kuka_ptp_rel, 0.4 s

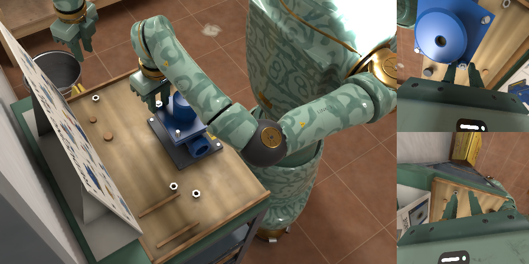R joints 125 42 -108 83 -108 110 -116, 565 -271 146, -1 -1 -100, -87 -49 1, 27. L joints 99 0 -72 81 137 -139 -129, 481 -48 128, 0 1 -100, 99 15 1, 27. Torso joints 257. Base. Camera 742 456 898, -33 -42 -84, -83 55 4

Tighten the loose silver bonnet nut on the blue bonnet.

R: PTP_REL {A1 -0.02, A2 0.04, A3 0.00, A4 0.06, A5 -0.01, A6 -0.03, A7 0.03}
L: PTP_REL {A1 8.53, A2 1.83, A3 -11.07, A4 -0.28, A5 0.37, A6 15.77, A7 40.56}
